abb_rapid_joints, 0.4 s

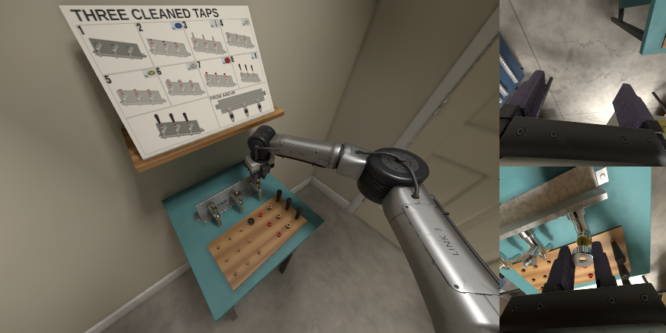R joints 94 31 -99 74 -86 81 -145, 647 -201 948, 6 2 -100, 14 -99 -1, 27. L joints -7 122 28 121 127 -89 40, 356 353 1175, 0 0 -100, 0 -100 0, 94. Torso joints 351. Base. Head -19 44. Camera 238 -27 1425, 68 -23 -69, -32 -95 0
T_ROB_R: MoveAbsJ [94.5,31.0,-99.4,74.2,-86.1,80.9,-145.4], vmax, fine, tool0;
T_ROB_R: g_MoveTo 26.9;
T_ROB_L: MoveAbsJ [-6.5,122.0,27.7,120.8,126.9,-88.9,40.3], vmax, fine, tool0;
T_ROB_L: g_MoveTo 94.0;
Set_torso [351.0];
Set_base [0.0,0.0,0.0];
Set_head [-18.8,43.9];

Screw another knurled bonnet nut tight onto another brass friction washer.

T_ROB_R: MoveAbsJ [94.2,30.5,-99.5,73.2,-85.8,81.3,-145.9], vmax, fine, tool0;
T_ROB_R: g_MoveTo 0.0;
Set_base [0.0,0.1,0.0];
